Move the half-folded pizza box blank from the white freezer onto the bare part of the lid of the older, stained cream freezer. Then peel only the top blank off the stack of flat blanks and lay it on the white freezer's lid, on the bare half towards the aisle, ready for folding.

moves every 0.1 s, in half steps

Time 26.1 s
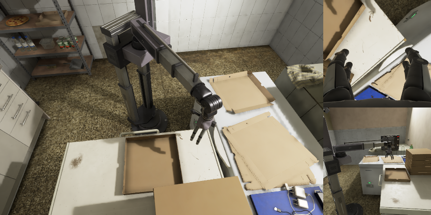C552 R556703364500600500563500578126t518426647i518574647m482574647r482426647e545641386

hold
R507500511498504500500t500506500i500494500m500494500r500506500
R517500530496512500500t500512500i500489500m500489500r500511500
R529500551494520497500t500511500i500489500m500489500r500511500
R537500570492526497500t500509499i500490499m500490499r500511499
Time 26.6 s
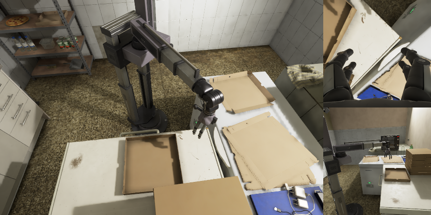C552 R561703372501600497571502570109t518438647i518562647m482562647r482438647e547641394

R544498581490532495500t500506500i500489500m500489500r500511500
R548498585488534495500t500505500i500489500m500489500r500511500
R549498589489534493500t500506500i500488500m500488500r500512500
R549498587491534493500t500507500i500489500m500489500r500511500
R547498587491534493500t500508500i500489500m500489500r500511500
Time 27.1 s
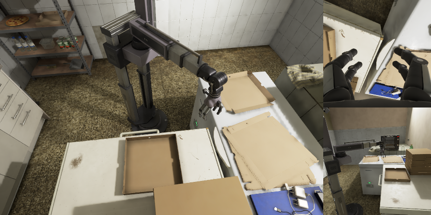C552 R575702396503599486590504543082t518448647i518546647m482546647r482454647e556641421

R549496587491534491500t500508500i500488500m500488500r500512500
R547496589491534489500t500508500i500488500m500488500r500512500
R549496589491534489500t500509500i500488500m500488500r500512500
R549496589491534489500t500509500i500488500m500488500r500512500
R549494587493534489500t500510500i500489500m500489500r500511500
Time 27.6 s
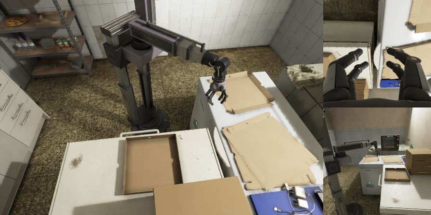C552 R588701420506597475599497513052t518461647i518529647m482529647r482471647e564641448

R549494589493534487500t500512500i500494500m500494500r500506500
R549492591491534487500t500512500i500496500m500496500r500504500
R549494591491534485500t500505500
R549494589491532485500t500506498i500488497m500488497r500512497
R549492589493532485500t500503500i500499500m500499500r500501500
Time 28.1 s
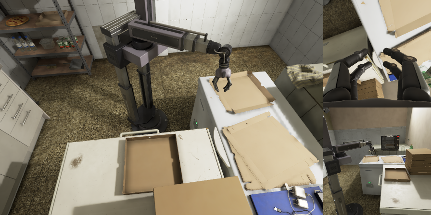C552 R602699444508593465597485482029t518474646i518519646m482519646r482481646e573641475

R549492589494532483500t500504500i500495499m500495499r500504499
R549490591492534483500t500509498i500491497m500491497r500509497
R549490591492532483500t500502501i500504501m500504501r500496501
R549490589494532481500t500499500i500506501m500506501
R549490589494532481500t500497501
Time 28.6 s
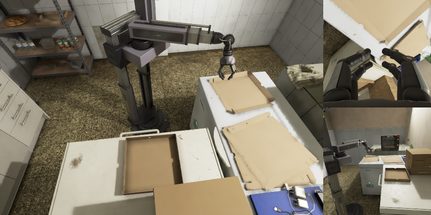C552 R615696469511589455584467456027t518478646i518521646m482521646r482479646e584641500

R549490589494530481500
R549488591494530479500r500499500
R547488591494530479500
R547488591494530479500
R547488591496528478500
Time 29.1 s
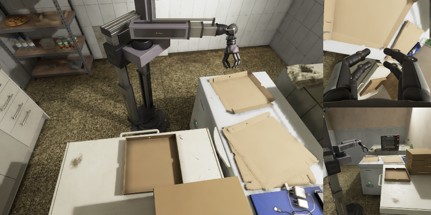C552 R629692494513583446560450438029t518477646i518523646m482523646r482477647e595641526

R549488593494528477500
R549486591494528477500
R549486591494528475500
R545486589494526477500
R544488585496524478500
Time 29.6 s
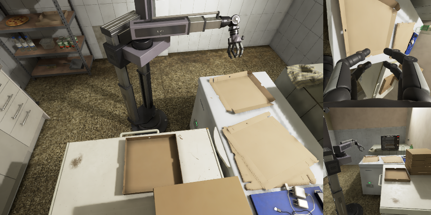C552 R642688519515576437530436429029t518477646i518523646m482523646r482477647e607641551

R535492568496520481500
R525494547497514488500
R515496528499508492500
R507496513
hold
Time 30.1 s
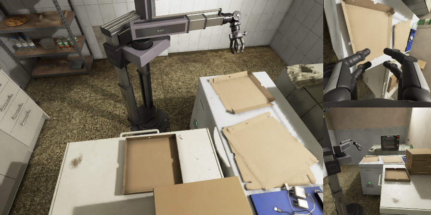C552 R647686529516574434517433428029t518477646i518523646m482523646r482477647e613641563

hold
hold
R500504500
R500512500e500512500
R500522500e500522500
R500532500e500532500
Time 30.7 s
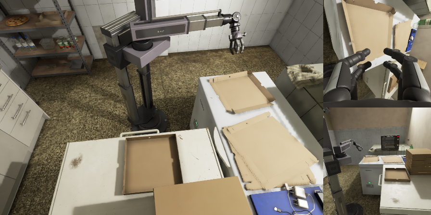C552 R647689528516574435518433428029t518477646i518523646m482523646r482477647e613644563

R500544500e500540498
R500554500e501544494
R500558500e503544494
R500554500e502542496
R500550500e500542498
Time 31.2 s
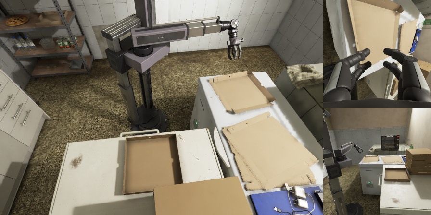C552 R647702528516575436518434427029t518477646i518523646m482523646r482477647e613656563

R500552500e500544498
R500552500e500544498
R500550500e500544498
R500552500e500544498
R500550500e500542498
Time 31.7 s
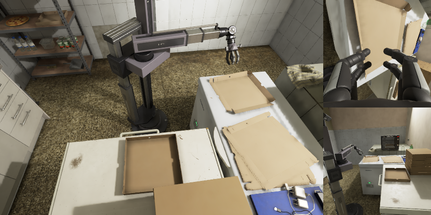C552 R647714528516575436518434427029t518477646i518523646m482523646r482477647e613668563

R500552500e500544498
R500550500e500544500
R500550500e500542498
R500552500e500544498
R500552500e500544498
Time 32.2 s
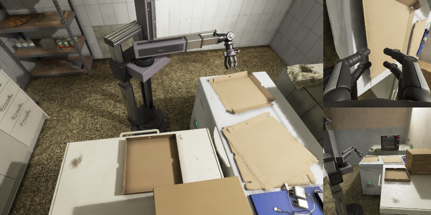C552 R647727528516575436518434427029t518477646i518523646m482523646r482477647e613680563

R500550500e500544500
R500544500e500544504
R500532500e499538506
R500520500e500522504
hold
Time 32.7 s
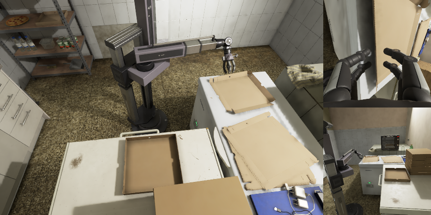C552 R647736528516574435518433428029t518477646i518523646m482523646r482477647e613691563

hold
R510504497504500500500
R519510494508500501500t500502500i500498500m500498500r500503500
R519516488512500503500t500504500i500496500m500496500r500505500
R512518485514500503500t500504500i500496500m500496500r500505500
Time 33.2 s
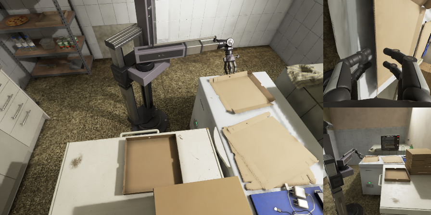C552 R650738527515577438518437425026t518479646i518521646m482521646r482479647e616691560

R508520485516500504500t500504500i500496500m500496500r500505500
R503518486514500503500t500504500i500496500m500496500r500505500
R503510492510500503500t500504500i500496500m500496500r500505500
R500504498t500504500i500496500m500496500r500505500
Rt500504500i500496500m500496500r500506500
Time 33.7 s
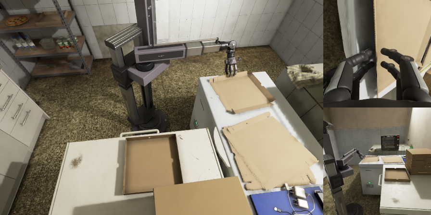C552 R651742525513584447520445419014t518485646i518516646m482516646r482487647e618691554

Rt500504500i500496500m500496500r500506500
Rt500504500i500496500m500496500r500506499
Rt500504500i500495500m500495500r500506499
Rt500504500i500495500m500495500r500500499
Rt500504500i500495500m500495500r500499500
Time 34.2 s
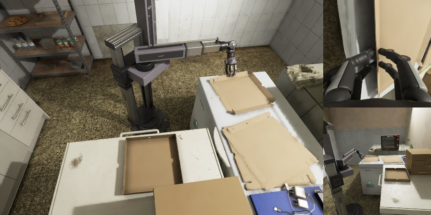C552 R651742524513584447520445419002t518492646i518510647m482510647r482493646e618691554

Rt500504500i500495500m500495500r500498500
Rt500502499i500497499m500497499r500503499
R500500500t500507496i500490495m500490495r500512495
R500494500t500513493i500482490m500482490r500519491
R500484500t500514492i500480489m500480489r500520489e498486502
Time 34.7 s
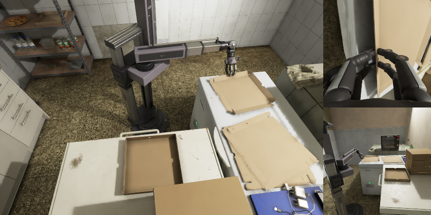C552 R651741524513583446520445419000t518494646i518506646m482506646r482494646e618690554

R500474500i500481490m500481490r500519490e498474502
R500462500t500513493i500482490e498464502
R500454500e498458502
R500444500e497456506
R500442500e497456506
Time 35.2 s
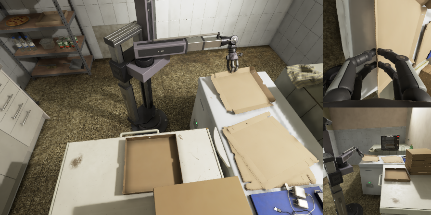C552 R651730524513582445520443420000t518494645i518506646m482506646r482494645e618680554

R500446500e498458504
R500450500504500500500e498458502
R500448500e498458502
R500448500e498458502
R500448500e498456502
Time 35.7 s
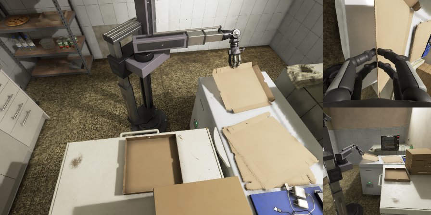C552 R651717524514582445520443420000t518494645i518506646m482506646r482494645e618668555

R500446500e498456502
R500448500e498458502
R500446500e498456502
R500448500e498456502
R500450500e498458502
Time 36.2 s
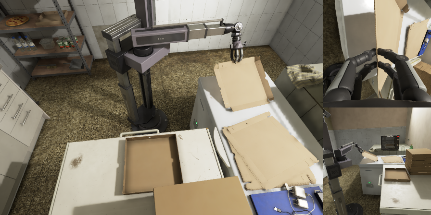C552 R651705524514582445520443420000t518494645i518506646m482506646r482494645e618655555

R500450500e498458500
R500448500e498456500
R500450500e500456500
R500458500e500458496
R500470500e500466496
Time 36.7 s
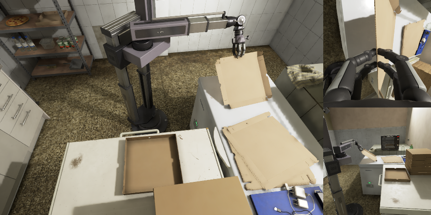C552 R651693524513583446520444419000t518494645i518506646m482506646r482494645e618643554

R500482500e500482498
hold
hold
hold
hold
R498488478488500497500
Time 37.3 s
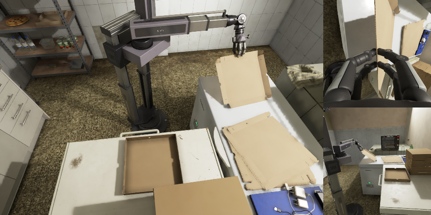C552 R651691524513583445520444420000t518494645i518506646m482506646r482494645e618640554

R499472454477500494500
R497458435469500493500
R494448425467502493500
R490440421463502490500
R486436420461502490500
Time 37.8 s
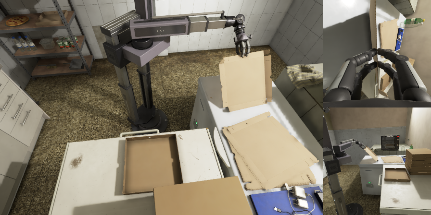C552 R649678504518561423514421440000t518494645i518506646m482506646r482494645e614640549

R480434422459502490500
R477432425461500490500
R471428427463500492500
R464426424463502492500t500512494i500481490m500480489r500517492
R456434423467504493500
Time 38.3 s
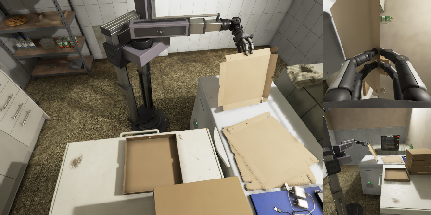C552 R641659483521529407506404471000t518495645i518507646m482507646r482495645e605640540

R450444422473502493500
R440460417482502496500
R430478416490504499500
R428490418494506499500
R426496418496506500500
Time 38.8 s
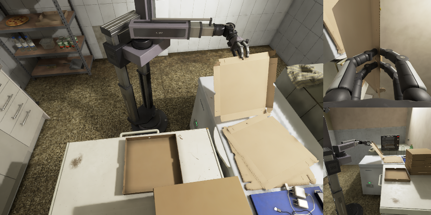C552 R624651460518518403503402483000t518495645i518507646m482507646r482495645e589640523

R422498420498508500500t500511495i500479489m500479488r500516492
R419498423500510500500
R419498425500512500500
R417498427500514500500
R417498429500514500500
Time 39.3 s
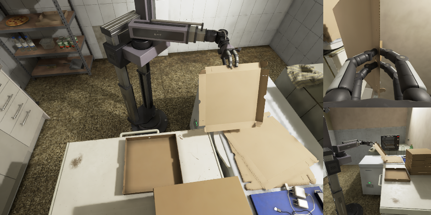C552 R601651439507517402501402483000t518495645i518507646m482507646r482495645e573641507

R413498429500516500500
R414498435500518500500
R412498437500520500500
R410498437500520500500
R408498438500520500500
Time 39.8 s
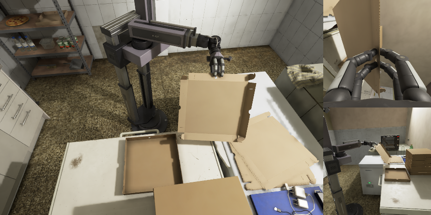C552 R576651420491517402498402483000t518495645i518507646m482507646r482495645e560641492

R406498440500522500500
R407498442500522500500
R407498444500522500500
R405498446500522500500
R403498446500524500500
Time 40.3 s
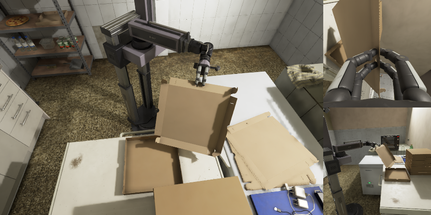C552 R549651405471517406495402483000t518495645i518507646m482507646r482495645e547641478

R405498446500524500500
R405498444500522500500
R405498446500520500500i500479488m500478487r500515493
R403498450500520500500
R404498452500518500500
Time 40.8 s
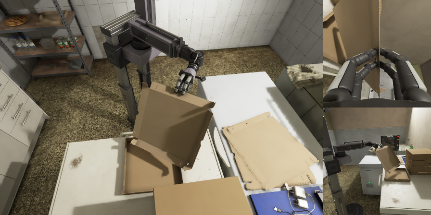C552 R522651391453518414492402485000t518495645i518507646m482507646r482495645e535641463

R400498452500516500500
R398498453500516500500
R398496455500514500500
R400496456500512500500
R398498455498510500500
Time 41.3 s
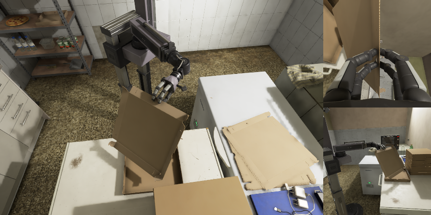C552 R493651378442518421489402486000t518495645i518507646m482507646r482495645e518640449

R398500455498508500500
R400498456
R398498455
R398498455500496502500
R398500451500492502500
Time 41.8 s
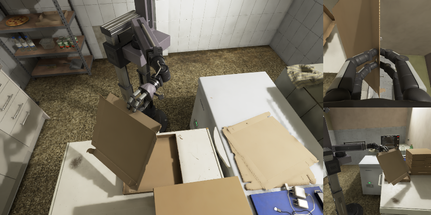C552 R464651366441518421489402486000t518495645i518507646m482507646r482495645e496640439

R403500450500484502500
R403498450498478500500t500510495i500478487r500514494
R402500452498470500500
R410500457500464500500
R435498471500470500500
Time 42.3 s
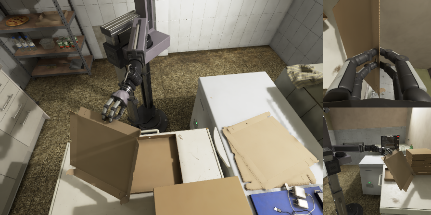C552 R439652353462518409493402483000t518495645i518507646m482507646r482494645e466641434

R463496484500480500500
R475498489498484502500
R473500489500484502500
R471500489500484500500
R475498491500486500500
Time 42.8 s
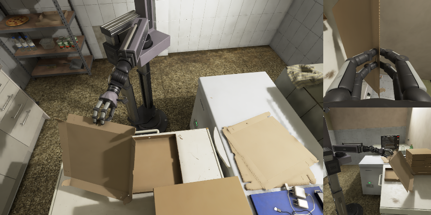C552 R432651350477518404496402482000t518495645i518507646m482507646r482494645e451640433

R481498494498488500500
R480498496498490500500
R478500498500490502500
R480500496500488502500
R480500496498488500500
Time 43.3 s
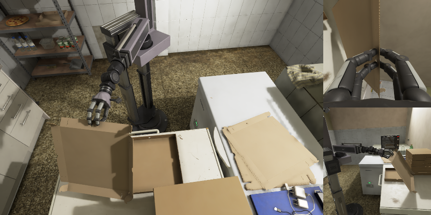C552 R427651348486518403498402482000t518495645i518507646m482507646r482494645e442640433

R480498496498490500500
R468498495500486500500
R448498495500480500500
R434498495498478500500
R420498498498478500500
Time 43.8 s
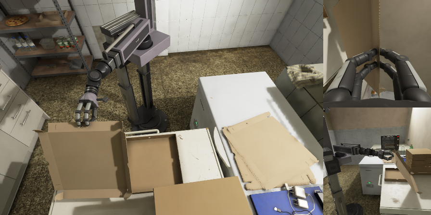C552 R414651347503517402500402483000t518495645i518507646m482507646r482494645e425640431

R404498498498482502500
R402496498500488502500
R414498497500494500500
R444500498t500510496m500477486
R476500500
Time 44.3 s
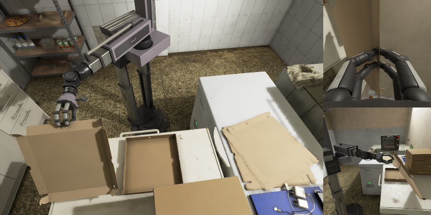C552 R393651347510518402502402483000t518495645i518507646m482507646r482494645e400640428

hold
hold
hold
hold
hold
hold
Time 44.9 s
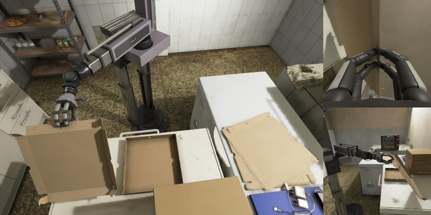C552 R393651347510518402502402483000t518495646i518507646m482507646r482494645e400640428

R500502500
R500510500e500512500
R500522500e500524500
R500534500e500534500
R500546500e500542500
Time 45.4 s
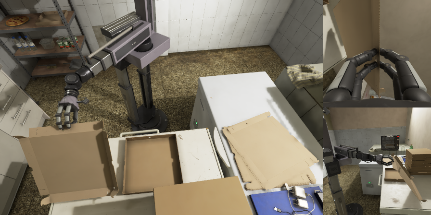C552 R393657347510517402502402483000t518495646i518507646m482507646r482494645e400645428

R500554500e500544500
R502554500e500544498
R502552500e500544500
R500548500e498542500
R500548500e498544500
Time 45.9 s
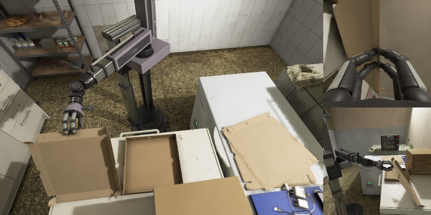C552 R393671347510519402502402481000t518495646i518507646m482507646r482494645e400658428

R500548500e498544500
R500550500e498544500
R500546500e498544500
R500546500e498544500
R500550500e498544500
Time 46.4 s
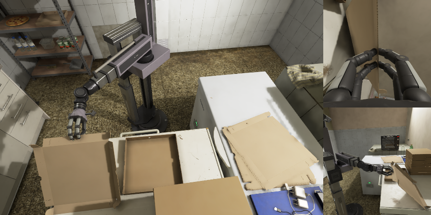C552 R393683347510519402502402481000t518494646i518506646m482506646r482494646e400670428

R500548500e498542500
R500550500e498544500
R500544500e498542500
R500536500e498542502
R500524500e498528502
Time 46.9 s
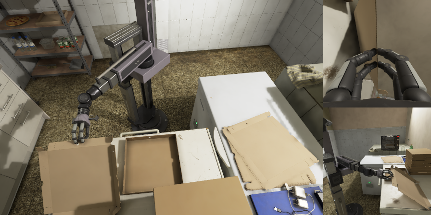C552 R393694347510517402502401483000t518494646i518506646m482506645r482494646e400683428

hold
hold
hold
hold
R500514504508500501500
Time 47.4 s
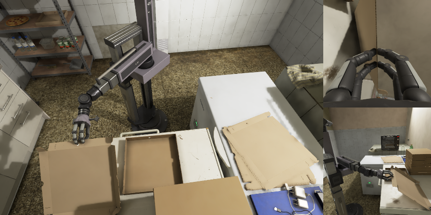C552 R393695347510518402502402482000t518494646i518506645m482506645r482494646e400684428

R499530506516500502500
R499546510524500502500t500511494m500479488
R499558512530500503500
R499566514536500504500
R499570512538500504500
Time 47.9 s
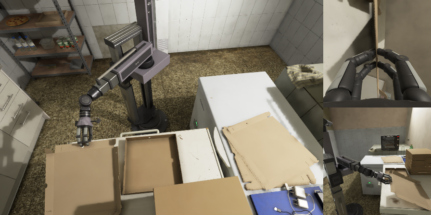C552 R393710350509542410504409458000t518494646i518506645m482506645r482494646e400684427

R499570512540500504500
R499568510540500504500
R499566508540500504500
R497560506540500504500
R500556504538500504500t500512494i500481489m500480488
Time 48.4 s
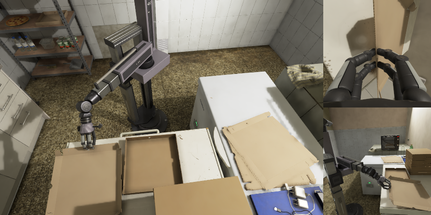C552 R392728353507572430507430429000t518493646i518505645m482506645r482494646e400684419

R500552502538500504500
R500544502536500504500
R500536500532500503500
R500524500524500502500
R500516500516500502500t500509496i500485493m500485492r500512495
